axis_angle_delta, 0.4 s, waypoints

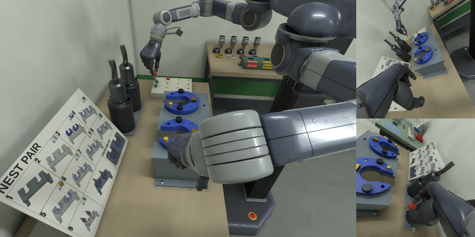R 518 -117 225, 0 0 -100, 41 91 0, 7, tips 15 29 124, 17 58 125, 6 45 63, -10 42 56, -22 42 51. L 344 477 291, 0 0 -100, -34 94 0, 34, tips 15 -13 124, 15 -80 125, 6 -44 74, -10 -40 66, -21 -39 59. Base. Camera 379 738 656, 1 -77 -64, -100 -5 3

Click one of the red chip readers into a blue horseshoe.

right position: -3.8 16.0 0.0; rotation: 0.00 0.04 1.00 2.2; gripper: 0.0; thumb: 0.3 1.6 -0.4; index: 0.1 -1.5 -0.6; middle: 0.0 0.0 0.0; ring: 0.0 0.0 0.0; little: 0.0 0.0 0.0
left position: 0.0 0.0 0.0; rotation: -0.98 0.05 0.21 0.1; gripper: 3.3; thumb: 0.0 0.0 0.0; index: 0.0 0.0 0.0; middle: 0.0 0.0 -0.1; ring: 0.0 0.0 -0.1; little: 0.0 0.0 -0.1
base: 0.0 0.0 0.0
